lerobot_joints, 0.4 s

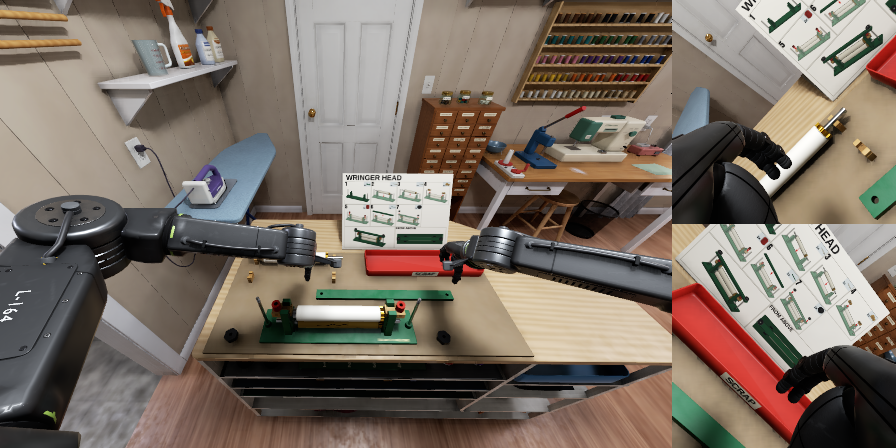R joints 100 67 -117 116 47 -56 65, 519 -299 194, 0 -11 -99, 100 0 0, 57, tips 13 4 105, 20 74 105, 5 74 105, -8 33 55, -18 33 49. L joints 95 30 -111 110 47 -72 91, 528 76 189, 1 8 -100, -100 1 -1, 57, tips 12 -4 105, 20 -74 105, 5 -74 105, -8 -34 54, -18 -33 49. Torso joints 810. Base. Camera 139 0 670, 76 1 -65, 1 -100 0
{"right_j1.pos": 100.4, "right_j2.pos": 66.5, "right_j3.pos": -117.4, "right_j4.pos": 116.1, "right_j5.pos": 47.3, "right_j6.pos": -56.4, "right_j7.pos": 64.7, "right_grip.pos": 71, "right_thumb_x.pos": 12.7, "right_thumb_y.pos": 4.2, "right_thumb_z.pos": 104.6, "right_index_x.pos": 20.2, "right_index_y.pos": 73.6, "right_index_z.pos": 105.3, "right_middle_x.pos": 5.2, "right_middle_y.pos": 74.3, "right_middle_z.pos": 105.3, "right_ring_x.pos": -8.5, "right_ring_y.pos": 33.4, "right_ring_z.pos": 55.0, "right_little_x.pos": -17.9, "right_little_y.pos": 33.4, "right_little_z.pos": 49.1, "left_j1.pos": 94.6, "left_j2.pos": 30.2, "left_j3.pos": -111.0, "left_j4.pos": 110.2, "left_j5.pos": 47.5, "left_j6.pos": -72.4, "left_j7.pos": 90.7, "left_grip.pos": 71, "left_thumb_x.pos": 12.5, "left_thumb_y.pos": -4.3, "left_thumb_z.pos": 104.6, "left_index_x.pos": 20.3, "left_index_y.pos": -74.2, "left_index_z.pos": 105.3, "left_middle_x.pos": 5.3, "left_middle_y.pos": -73.7, "left_middle_z.pos": 105.0, "left_ring_x.pos": -7.9, "left_ring_y.pos": -33.9, "left_ring_z.pos": 54.3, "left_little_x.pos": -18.3, "left_little_y.pos": -33.2, "left_little_z.pos": 48.9, "t1.pos": 810.1, "forward.pos": 0.0, "left.pos": 0.0, "turn_left.pos": 0.0}

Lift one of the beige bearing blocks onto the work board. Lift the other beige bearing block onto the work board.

{"right_j1.pos": 100.1, "right_j2.pos": 47.6, "right_j3.pos": -119.0, "right_j4.pos": 129.0, "right_j5.pos": 41.9, "right_j6.pos": -81.7, "right_j7.pos": 85.9, "right_grip.pos": 70, "right_thumb_x.pos": 12.4, "right_thumb_y.pos": 3.9, "right_thumb_z.pos": 104.6, "right_index_x.pos": 20.2, "right_index_y.pos": 73.7, "right_index_z.pos": 105.3, "right_middle_x.pos": 5.2, "right_middle_y.pos": 73.7, "right_middle_z.pos": 105.3, "right_ring_x.pos": -8.5, "right_ring_y.pos": 33.4, "right_ring_z.pos": 55.3, "right_little_x.pos": -18.0, "right_little_y.pos": 32.5, "right_little_z.pos": 50.1, "left_j1.pos": 109.9, "left_j2.pos": 30.9, "left_j3.pos": -129.9, "left_j4.pos": 126.2, "left_j5.pos": 49.1, "left_j6.pos": -77.4, "left_j7.pos": 100.0, "left_grip.pos": 71, "left_thumb_x.pos": 12.8, "left_thumb_y.pos": -3.6, "left_thumb_z.pos": 104.5, "left_index_x.pos": 20.3, "left_index_y.pos": -73.9, "left_index_z.pos": 105.2, "left_middle_x.pos": 5.3, "left_middle_y.pos": -73.6, "left_middle_z.pos": 104.9, "left_ring_x.pos": -8.0, "left_ring_y.pos": -34.0, "left_ring_z.pos": 55.0, "left_little_x.pos": -17.8, "left_little_y.pos": -33.3, "left_little_z.pos": 49.8, "t1.pos": 809.7, "forward.pos": 0.2, "left.pos": -0.1, "turn_left.pos": 0.0}
